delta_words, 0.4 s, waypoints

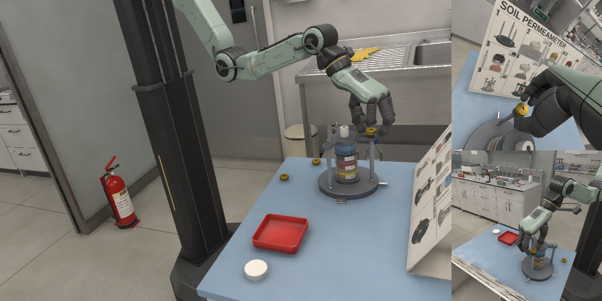R 302 388 855, 0 100 0, 58 0 -81, 33, tips 20 31 148, 30 82 150, 8 83 149, -14 48 78. Base. Camera 562, -8 40 91, 98 19 0

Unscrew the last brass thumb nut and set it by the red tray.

R right 2 down 1 away 5 tipaway 0 open 5t499496501i501500500m500499501r500500502 B500500500
